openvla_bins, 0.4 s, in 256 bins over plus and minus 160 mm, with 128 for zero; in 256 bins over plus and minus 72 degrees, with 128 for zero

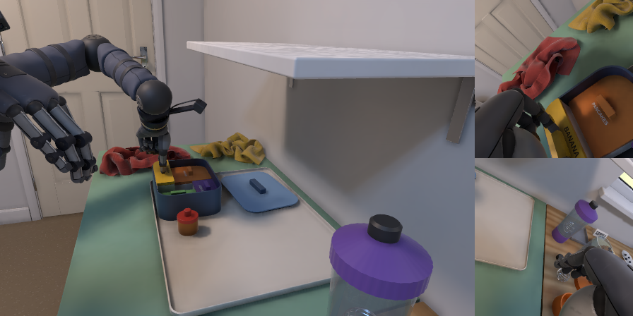R -245 7 393, -3 93 37, 100 5 -4, 96, tips 15 -12 123, 21 106 124, 4 106 125, -13 107 122, -28 104 102. L -199 17 824, -3 93 36, 32 35 -88, 20, tips 16 -21 125, 15 -66 126, 7 -45 62, -10 -43 56, -22 -42 51. Camera 412, 3 -93 -36

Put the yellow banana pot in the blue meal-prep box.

128 128 128 128 128 128 255 128 128 128 128 128 128 128 128 128 128 128 128 128 128 128 128 145 135 128 128 128 12 128 128 128 128 128 128 128 128 128 128 128 128 128 128 128
